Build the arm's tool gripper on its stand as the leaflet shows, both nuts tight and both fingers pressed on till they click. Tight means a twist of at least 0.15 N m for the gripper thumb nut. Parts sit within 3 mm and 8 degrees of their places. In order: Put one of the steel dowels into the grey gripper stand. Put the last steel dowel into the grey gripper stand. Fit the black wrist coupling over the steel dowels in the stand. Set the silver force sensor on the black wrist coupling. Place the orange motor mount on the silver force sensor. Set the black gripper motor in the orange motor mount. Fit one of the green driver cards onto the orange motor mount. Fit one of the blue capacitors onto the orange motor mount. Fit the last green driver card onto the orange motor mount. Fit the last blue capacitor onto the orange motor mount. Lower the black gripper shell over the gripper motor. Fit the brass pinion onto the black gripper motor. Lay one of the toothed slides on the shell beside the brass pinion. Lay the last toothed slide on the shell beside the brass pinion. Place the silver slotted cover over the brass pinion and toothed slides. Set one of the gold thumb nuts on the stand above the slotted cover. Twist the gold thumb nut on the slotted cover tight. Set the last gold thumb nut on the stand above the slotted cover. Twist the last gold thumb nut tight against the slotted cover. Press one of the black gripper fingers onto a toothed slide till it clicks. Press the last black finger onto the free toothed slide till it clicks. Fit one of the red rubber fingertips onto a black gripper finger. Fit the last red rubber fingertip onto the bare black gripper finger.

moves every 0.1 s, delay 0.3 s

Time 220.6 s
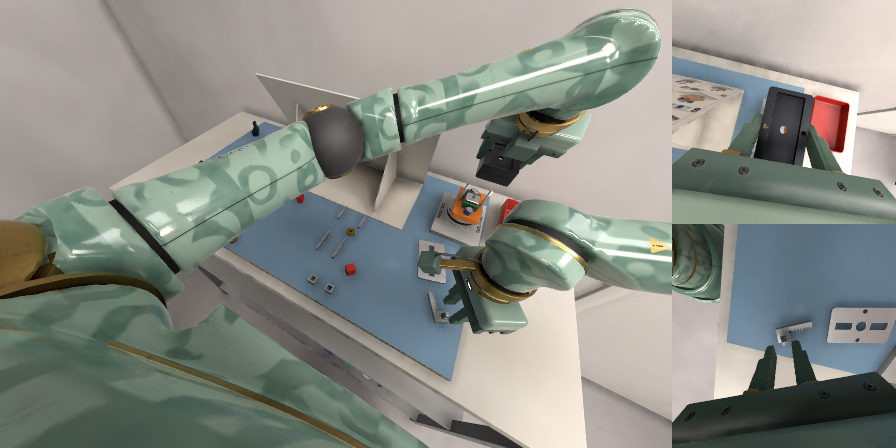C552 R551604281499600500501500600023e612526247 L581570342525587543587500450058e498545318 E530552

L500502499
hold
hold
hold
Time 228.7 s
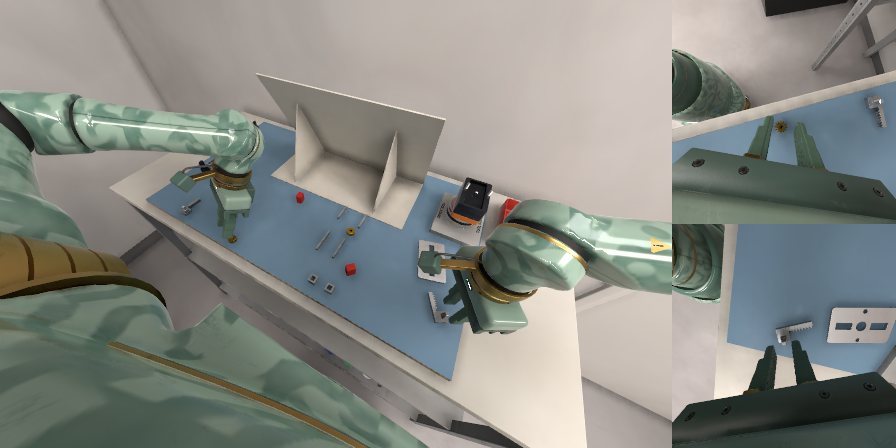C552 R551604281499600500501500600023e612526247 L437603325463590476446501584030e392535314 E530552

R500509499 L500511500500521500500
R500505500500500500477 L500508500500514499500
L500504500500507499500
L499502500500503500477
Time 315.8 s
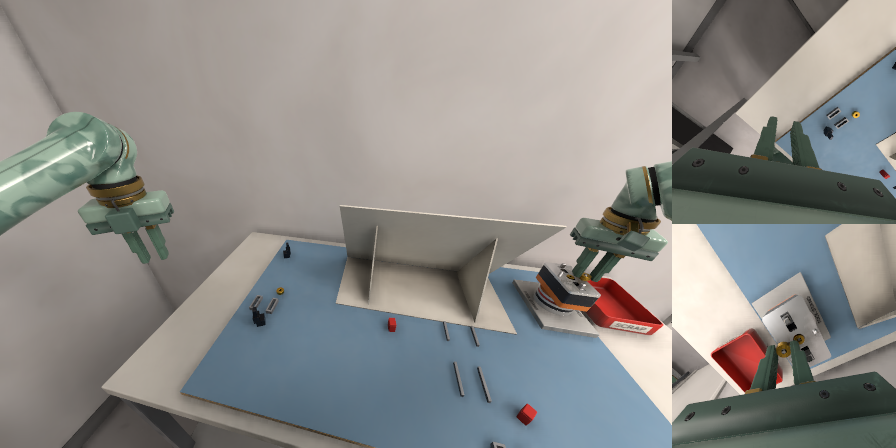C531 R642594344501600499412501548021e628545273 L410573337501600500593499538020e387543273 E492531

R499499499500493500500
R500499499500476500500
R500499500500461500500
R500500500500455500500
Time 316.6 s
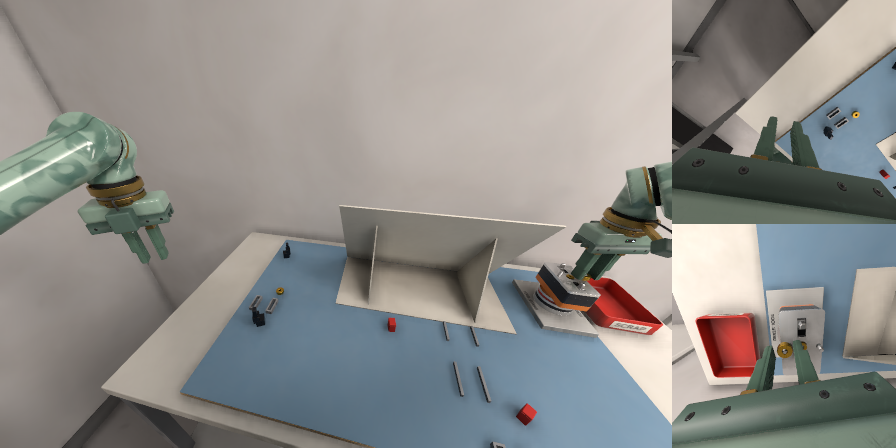C531 R643594344501600499400501495026e628545273 L410573337501600500593499538020e387543273 E492531

R500500500500454500500
R500500500500454500500
R500500499500467500474
R500499500501502500500
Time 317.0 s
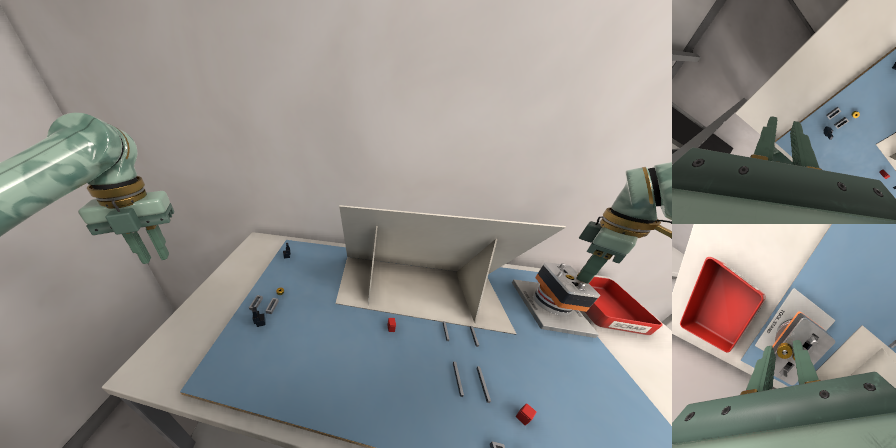C531 R643594344501600499425500434026e628544273 L410574338501600500593499538020e387543273 E492531

R500499500500532500500
R500499500500545500500
R500499500500542500500
R500500500500496500500
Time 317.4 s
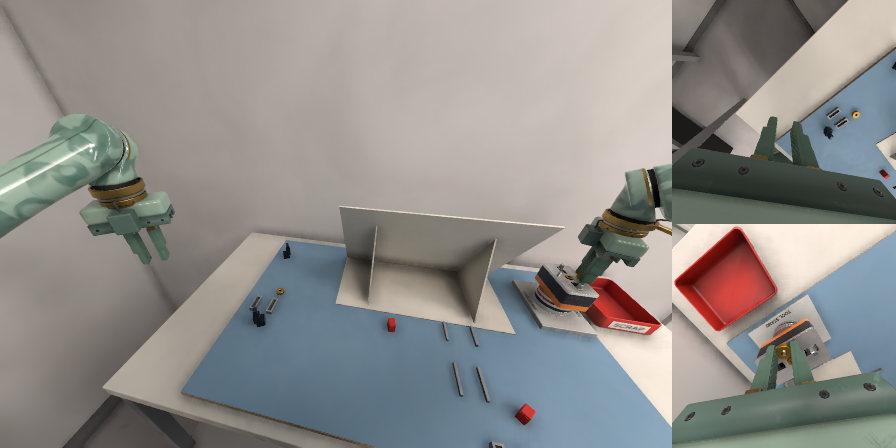C531 R642594345501600500442500418019e628544273 L410574338501600500593499538020e387543273 E492531

hold
hold
hold
hold
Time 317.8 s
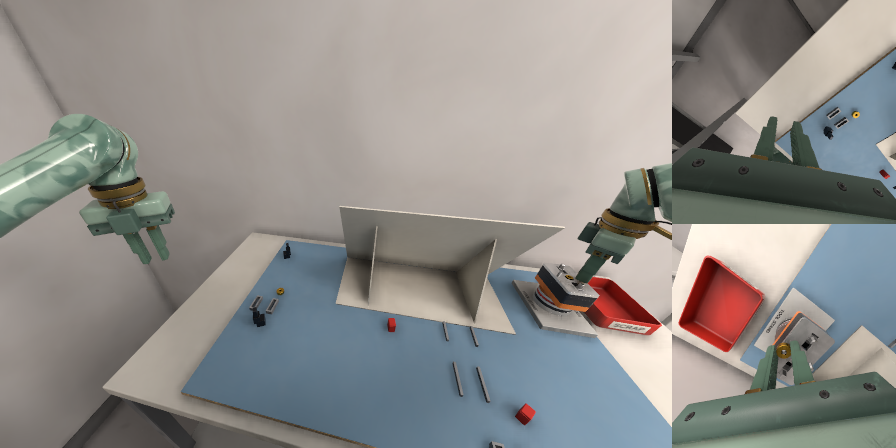C531 R642594345501600499426500433019e628545273 L410574338501600500593499538020e387543273 E492531

R500500499500515500500
R500500499500529500500
R500499499500536500500
R500499499500534500500
R500499500500522500500
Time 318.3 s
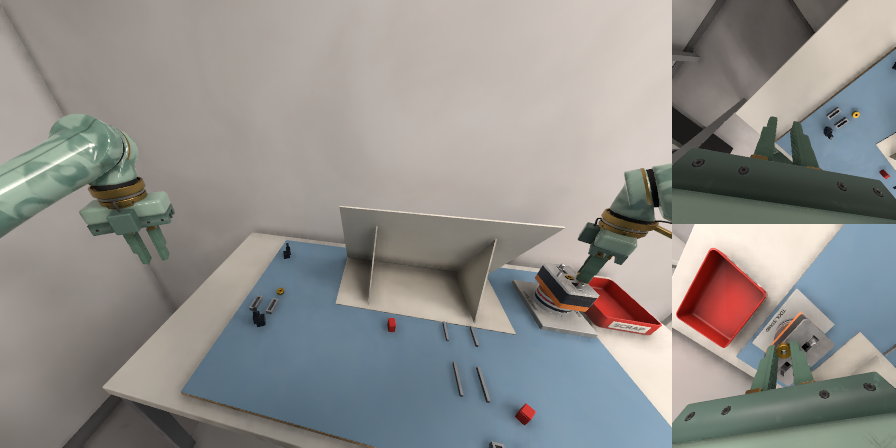C531 R642594345501600499422500437019e628545273 L410574338501600500593499538020e387543273 E492531

R500499500500509500500
hold
hold
hold
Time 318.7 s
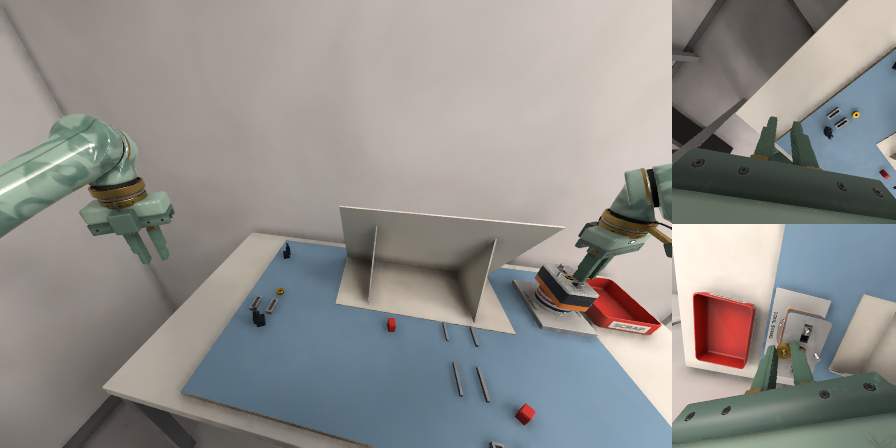C531 R642594344501600499403500476019e628545273 L410574338501600500593499538020e387543273 E492531

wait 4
R501499500500510500500
R501499500500519500500
R501499499500524500500
R501499499500523500500
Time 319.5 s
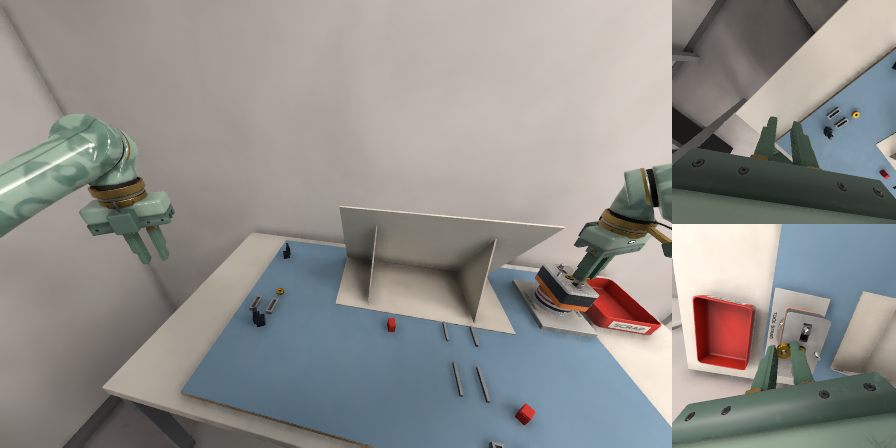C531 R642594344501600499402500479019e628545274 L410574338501600500593499538020e387543273 E492531

R501499499500515500500
hold
R501499500500502499500
hold
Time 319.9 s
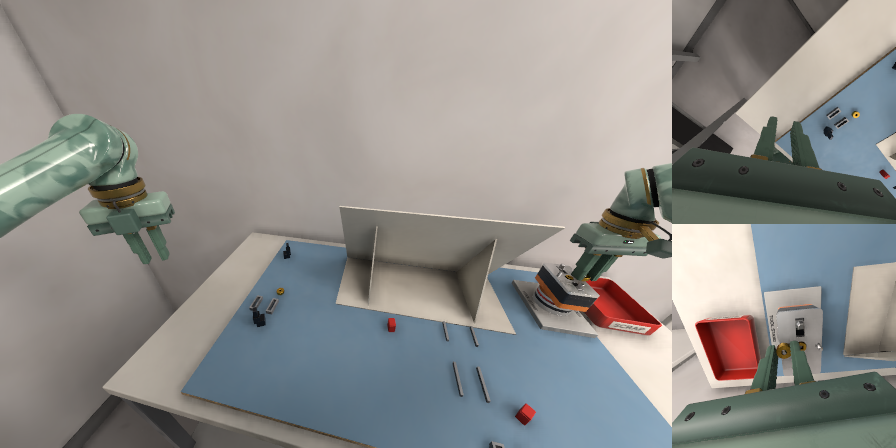C531 R642594344500600499400500510019e628546274 L410574338501600500593499538020e387543273 E492531

hold
R501499500501509500500
R501499500501519500500
R501499499500524500500
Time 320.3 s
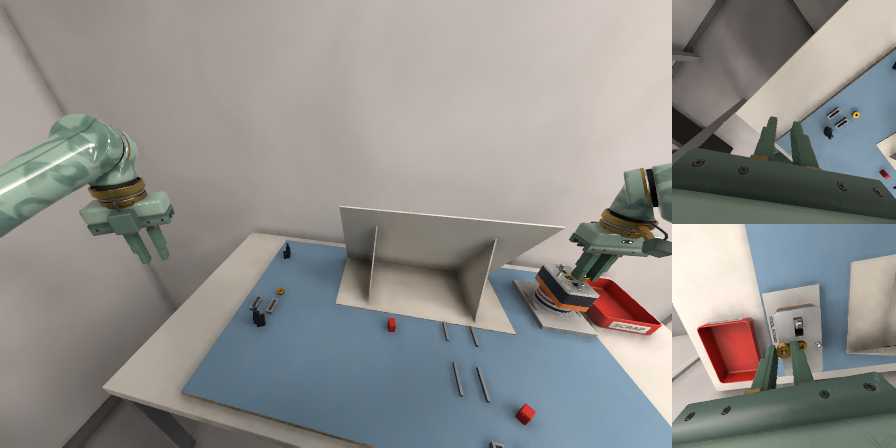C531 R642594344501600499401501513019e628546274 L410574338501600500593499538020e387543273 E492531

R501499499500523499500
R501499499500515499500
R501499499500507500500
hold
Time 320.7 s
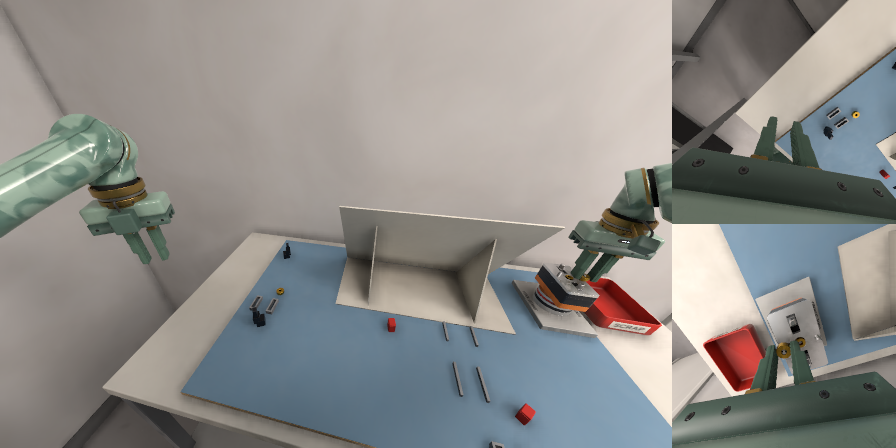C531 R642594344500600499407501537019e628546274 L410574338501600500593499538020e387543273 E492531

hold
R501499499500500500514
R501499499500500500507
R500499500500497500500
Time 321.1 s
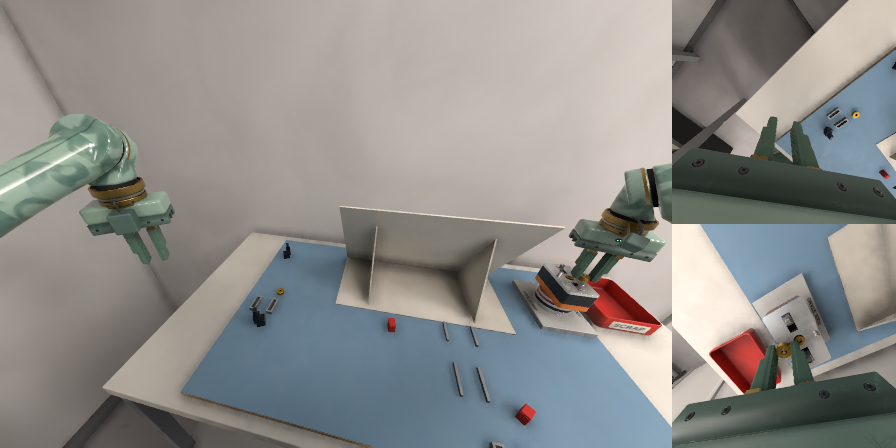C531 R642594344501600499411501546019e628546274 L410574338501600500593499538020e387543273 E492531

R499499500500482500500
R499499500500467500500
R500500499500459500500
R500500499500457500500
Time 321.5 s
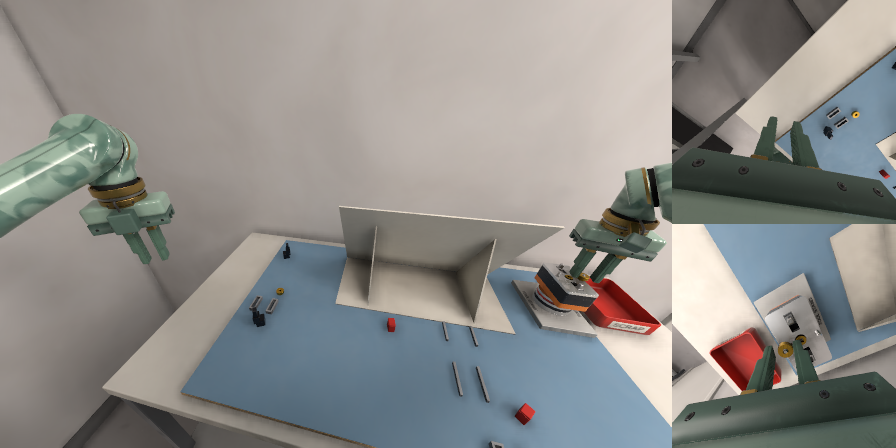C531 R643594345501600499409501542026e628546274 L410574338501600500593499538020e387543273 E492531

R500500499500457500500
R500499500500457500500
R500499500500456500500
R500499499501459500500
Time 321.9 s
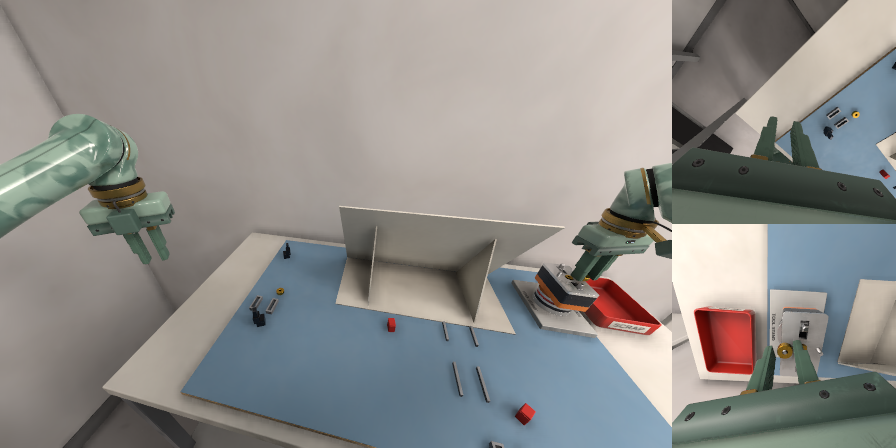C531 R642594344501600499401501484026e628546274 L410574338501600500593499538020e387543273 E492531

R500500499501474500500
hold
hold
R500499500500501500474
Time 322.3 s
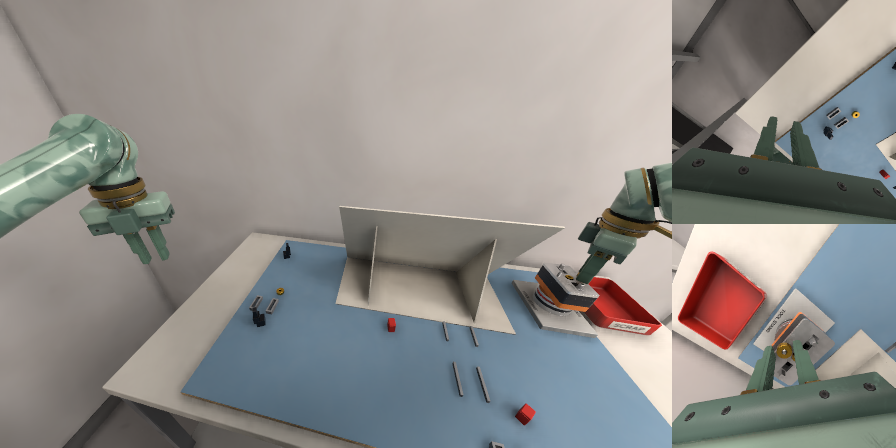C531 R642594344501600500427500432026e628545273 L410574338501600500593499538020e387543273 E492531

hold
R500499499500500500500
hold
R500499500500501500500
